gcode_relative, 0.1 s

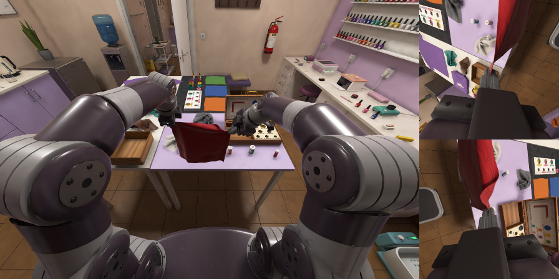R 473 -134 1134, 46 34 -82, 88 -6 46, 2. L 485 123 1181, 46 11 -88, -89 6 -45, 2. Base. Camera 23 -5 1541, 70 -4 -71, -6 -100 0

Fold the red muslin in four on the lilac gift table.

T1 G91 G1 X0.0 Y0.0 Z0.0 A0.0 B0.0 C0.0 S2.7
T2 G91 G1 X0.0 Y0.0 Z0.0 A0.0 B0.0 C0.0 S0.0
